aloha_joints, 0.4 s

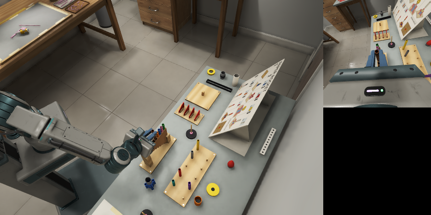R joints 79 33 24 101 54 58 70, 473 -369 1001, 75 37 -55, 35 -92 -14, 11. Torso joints 474. Base. Camera 336 -794 1785, 25 52 -81, 82 -56 -11
[1.385, 0.579, 0.419, 1.759, 0.946, 1.011, 1.218, 0.10, 0.474, 0.000, 0.000, 0.000]

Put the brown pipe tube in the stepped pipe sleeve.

[1.372, 0.571, 0.413, 1.773, 0.937, 0.977, 1.202, 0.06, 0.474, 0.000, 0.000, 0.000]
